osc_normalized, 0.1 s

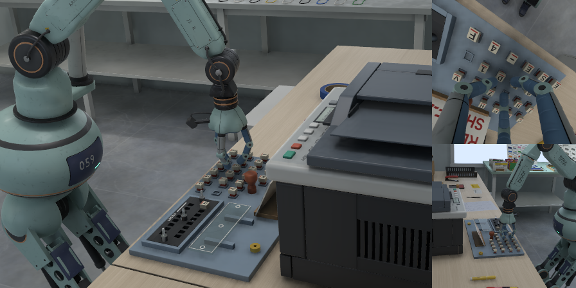R 436 102 68, -1 1 -100, 0 100 1, 27, tips 0 -22 147, 19 11 147, -18 11 147. Base. Camera 1126 -1231 811, -44 80 -42, 89 44 -9

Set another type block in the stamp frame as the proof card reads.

[-0.003, 0.052, -0.019, 0.000, 0.000, 0.000, 0.63, 0.000, 0.000, 0.000, 0.000, 0.000, 0.000, 0.000, 0.000, 0.000, 0.000, 0.000, 0.000]
